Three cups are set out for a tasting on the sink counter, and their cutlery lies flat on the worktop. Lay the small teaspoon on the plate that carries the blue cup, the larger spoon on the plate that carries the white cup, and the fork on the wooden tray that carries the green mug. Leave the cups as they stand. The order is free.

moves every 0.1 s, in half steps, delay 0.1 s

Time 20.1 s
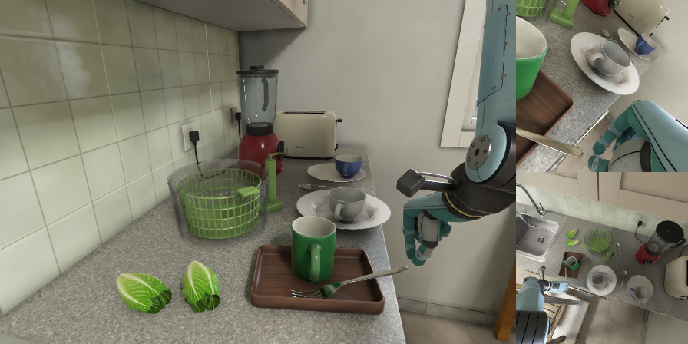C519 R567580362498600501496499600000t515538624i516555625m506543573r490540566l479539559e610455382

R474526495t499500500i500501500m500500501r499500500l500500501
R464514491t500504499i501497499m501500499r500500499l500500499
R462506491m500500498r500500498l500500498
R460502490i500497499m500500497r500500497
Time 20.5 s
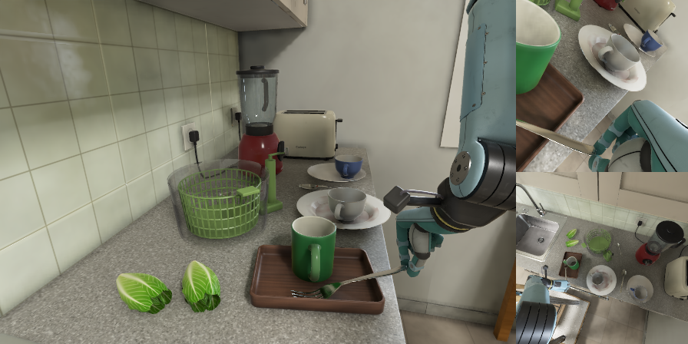C519 R564584361500600500496500600000t515539624i517554625m506543573r490540565l479539559e605461383

R460502490i500499500m500500497r500500497l500500497
R460500490m500500497r500501498l500501498
R464500491r500501498
R471500492t500498501i500502501m500500504r500500504l500499504
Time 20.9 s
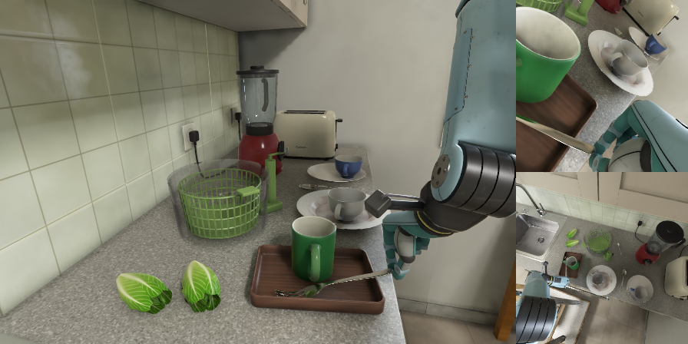C519 R557585360500600500496500600000t515540623i517553625m506544569r490540562l478540556e602463382

R483498495t500500501i500499500r500500504l501499504
R497496497t500502499i500498499m500500502r500500501l501499501
R503496500t500503499i500497499m500500498r500501498l500501498
Rm500500497r500500497
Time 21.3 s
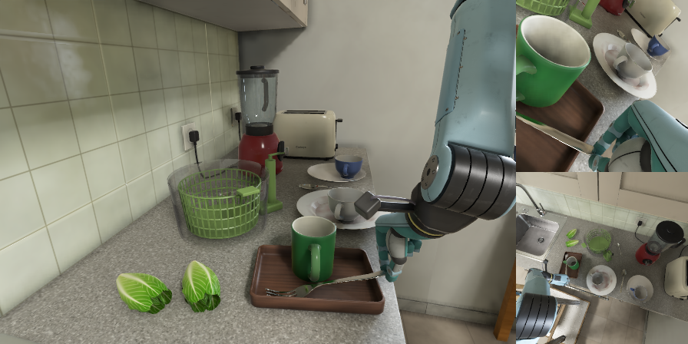C519 R555584359500600500496500600000t515540624i517553625m506543573r490540564l479539558e600464381

Rt500498501i500503501m500500502r500500502l500500502
Rm500500502r500500502l500500502
R501498499
Rm500500501r500500501l500500501
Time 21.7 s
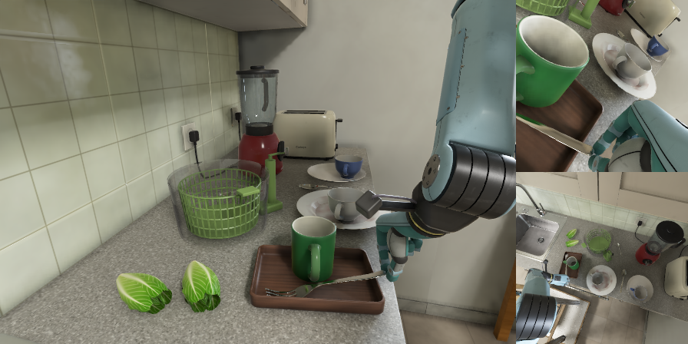C519 R555584359500600500496500600000t515538624i517555625m506543573r490541565l478540559e600464382

R501496499t500498500i499502500
R503490500t500495500i499505500m500500501
R506480503t500491500i498509500
R509462508i499508500
R509446514
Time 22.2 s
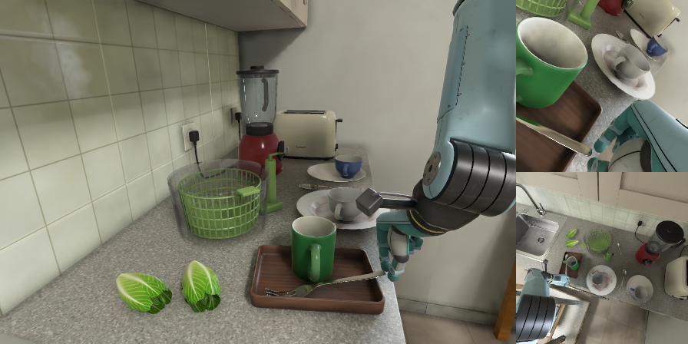C519 R555583359500600500496500600003t515534624i516560625m506543574r490540566l478539559e601463381

R508424524e564444497
R505410538e581436496
R503408566500502506500e595436502
R501418595502504510500e599444506
